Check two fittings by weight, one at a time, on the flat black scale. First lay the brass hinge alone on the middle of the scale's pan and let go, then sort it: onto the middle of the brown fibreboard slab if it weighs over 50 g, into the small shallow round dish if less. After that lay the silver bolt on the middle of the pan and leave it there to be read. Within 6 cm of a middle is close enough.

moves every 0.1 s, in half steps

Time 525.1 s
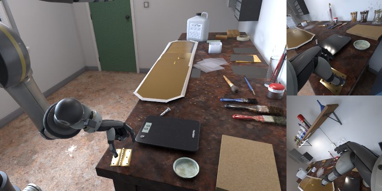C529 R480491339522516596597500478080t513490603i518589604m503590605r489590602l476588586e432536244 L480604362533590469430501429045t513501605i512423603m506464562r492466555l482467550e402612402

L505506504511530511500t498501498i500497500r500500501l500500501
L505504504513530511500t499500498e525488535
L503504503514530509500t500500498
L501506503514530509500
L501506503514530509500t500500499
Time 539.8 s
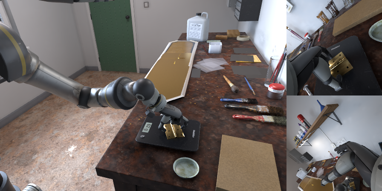C529 R480491339522516596597500478080t513490603i518589604m503590605r489590602l476588586e432536244 L522613389500600500401500489036t513494593i513428593m506463553r492466549l482466544e434592426

L500478500
L500478500
L500484500t499488498r500499499l500499499
hold
hold
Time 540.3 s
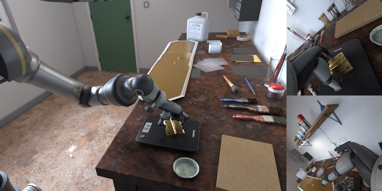C529 R480491339522516596597500478080t513490603i518589604m503590605r489590602l476588586e432536244 L522609389500600500401500489036t512494593i513428593m506463553r492465548l482465543e435591426

hold
L507496494r499499499
L516490485
L526488476500502500500
L536490469500504500500
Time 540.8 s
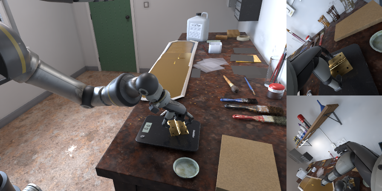C529 R480491339522516596597500478080t513490603i518589604m503590605r489590602l476588586e432536244 L526607385500600500401500490036t512494593i513428593m506463553r491464547l482465543e439591423

L546492458500508500500
L556492449500510500500
L563494443500512500500
L566496440501514498500
L566500440501514498500
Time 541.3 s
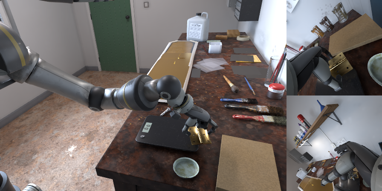C529 R480491339522516596597500478080t513490603i518589604m503590605r489590602l476588586e432536244 L541606373500600500400500499036t512494593i513428593m506463553r491464547l482465543e452586410

L566502440500514500500
L566504440500514500500
L566508440498512499500
L560512444499510497500
L555514450501508498500
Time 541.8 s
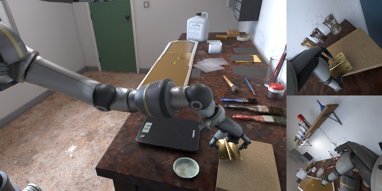C529 R480491339522516596597500478080t513490603i518589604m503590605r489590602l476588586e432536244 L560608355500600500401500512036t512494593i513428593m506463553r491464547l482465543e464575392

L543516461t501488498
L533518470
L520520482
L512518490
L506516496
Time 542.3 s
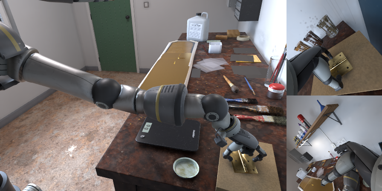C529 R480491339522516596597500478080t513490603i518589604m503590605r489590602l476588586e432536244 L567613349500600500401500513036t513494593i513428593m506463553r491464547l482465543e470565379

L503510499
L500506500
hold
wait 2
L500502500t501491499i501509499
L500500500t500497500i500503500
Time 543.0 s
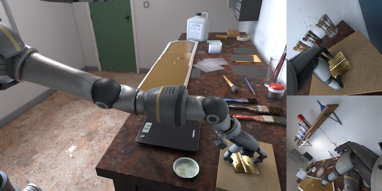C529 R480491339522516596597500478080t513490603i518589604m503590605r489590602l476588586e432536244 L567614349500600500401500513036t513494593i513428593m506463553r491464547l482465543e470565378

Lt500501500i500500501
Lt500501501i500499501
Lt500502502i500498502
Lt500503503i500497503m500500501r500501501l500500501
hold
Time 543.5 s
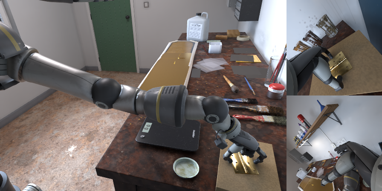C529 R480491339522516596597500478080t513490603i518589604m503590605r489590602l476588586e432536244 L567614349500600500401500513039t513495595i513425596m506463553r491465547l482465543e470565378

Lt500502502r500500501
Lt500502502
L498502499
L498502499t500503501
L499500502
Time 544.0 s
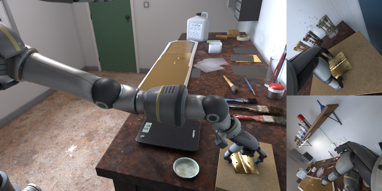C529 R480491339522516596597500478080t513490603i518589604m503590605r489590602l476588586e432536244 L567613349500600500401500513040t512497597i513425597m506463554r491465548l481465544e470565379

L499496502
L499486502
L498476506t500499499m500501503r500500502l500500501
L490466515t500498499m500500505l501502503
L482460531500502500500i500501500m500500505r500501505l500501503
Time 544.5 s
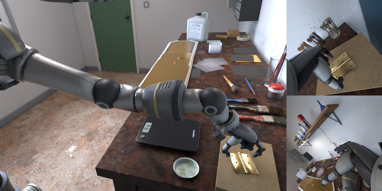C529 R480491339522516596597500478080t513490603i518589604m503590605r489590602l476588586e432536244 L565607352500600500401500513041t513497597i513425597m506463557r491465550l482466545e469567382

L468464556500508500500t500498499m500500505
L457470573500514500500r500500503l501501503
L448478585499518502500m500500503r500500502e468536601
L446482591499522502500r500500502l501501502
L445490593500524500500l500500502
